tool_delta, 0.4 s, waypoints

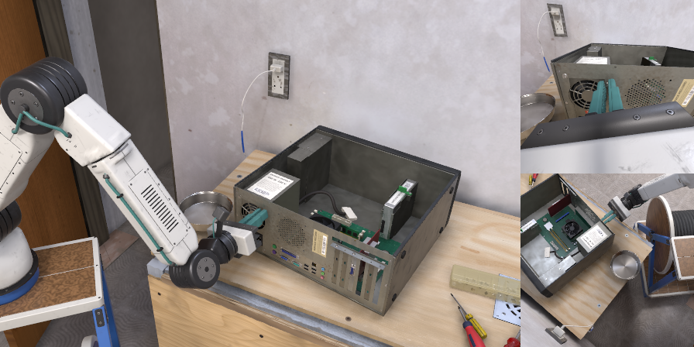R 3 709 920, 60 0 80, 77 -26 -57, 7. Camera 1725, 0 54 84, 100 0 0

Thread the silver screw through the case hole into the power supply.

R501499501500500506493
